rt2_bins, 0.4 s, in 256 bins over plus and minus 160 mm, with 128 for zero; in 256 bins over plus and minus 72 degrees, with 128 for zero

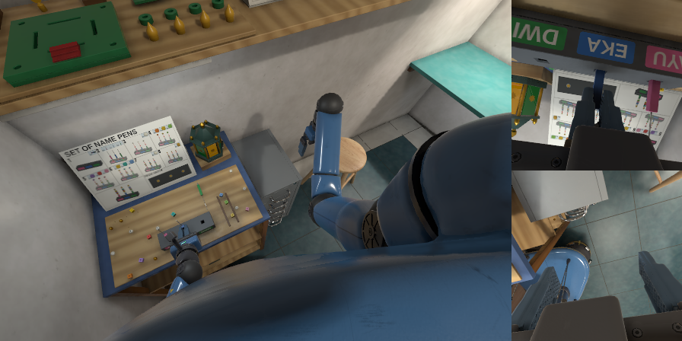R 484 -415 226, 0 0 -100, 0 -100 0, 94. L 395 157 90, 81 8 -58, -10 100 0, 10. Base. Camera 92 -24 927, 47 -18 -87, -35 -94 0

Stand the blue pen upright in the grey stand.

0 128 128 128 128 128 128 0 128 128 122 128 128 128 179 128 128 128
